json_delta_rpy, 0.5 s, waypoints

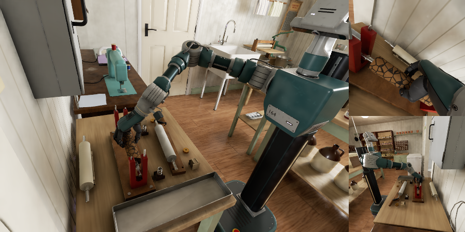R 663 -199 844, 0 0 -100, 100 0 0, 37, tips 15 21 124, 24 73 125, 6 73 125, -10 41 58, -21 40 52. Base. Camera 765 343 1339, -40 -74 -55, -90 42 10

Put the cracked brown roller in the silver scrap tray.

{"arm": {"position": {"x": 0.9, "y": 0.5, "z": 95.1}, "rotation": {"roll": 0.1, "pitch": 0.1, "yaw": 0.1}, "grip": 0.23, "thumb": {"thumb_x": 3.4, "thumb_y": 37.1, "thumb_z": -13.7}, "index": {"index_x": -2.4, "index_y": -21.7, "index_z": -6.1}, "middle": {"middle_x": -0.6, "middle_y": -18.7, "middle_z": -7.1}, "ring": {"ring_x": -1.0, "ring_y": 0.9, "ring_z": -0.9}, "little": {"little_x": -0.1, "little_y": 1.4, "little_z": -1.3}}}
